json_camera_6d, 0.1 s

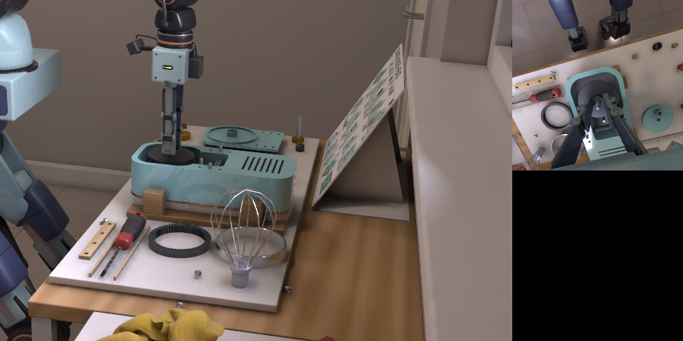R -157 -55 1537, -7 93 36, 15 -35 93, 25. Base. Camera 1366, 6 -93 -35
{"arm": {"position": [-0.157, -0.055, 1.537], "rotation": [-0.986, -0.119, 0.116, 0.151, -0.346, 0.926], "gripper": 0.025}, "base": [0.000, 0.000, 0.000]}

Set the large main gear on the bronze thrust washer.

{"arm": {"position": [-0.159, -0.036, 1.544], "rotation": [-0.986, -0.119, 0.116, 0.151, -0.347, 0.926], "gripper": 0.019}, "base": [0.000, 0.000, 0.000]}
